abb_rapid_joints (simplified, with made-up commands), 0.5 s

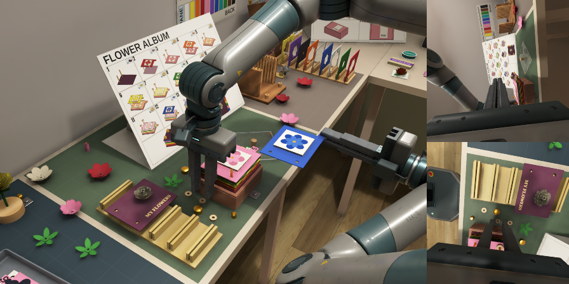R joints 94 8 -113 86 -84 68 -15, 609 24 41, 0 0 -100, 100 2 0, 24. L joints 35 -10 -103 113 -60 -114 -20, 421 -178 149, 100 -8 0, 0 0 -100, 1. Torso joints 697. Base. Camera 252 536 631, 44 -68 -59, -83 -56 2
T_ROB_R: MoveAbsJ [93.8,8.0,-113.4,86.0,-84.5,67.6,-15.1], v10, fine, tool0;
T_ROB_R: g_MoveTo 23.9;
T_ROB_L: MoveAbsJ [35.2,-9.6,-102.6,112.7,-60.1,-113.9,-20.2], v10, fine, tool0;
T_ROB_L: g_MoveTo 1.5;
Set_torso [697.2];
Set_base [0.0,0.0,0.0];

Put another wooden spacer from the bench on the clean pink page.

T_ROB_R: MoveAbsJ [91.5,7.6,-114.5,84.7,-86.3,66.0,-15.3], v60, fine, tool0;
T_ROB_L: g_MoveTo 3.2;
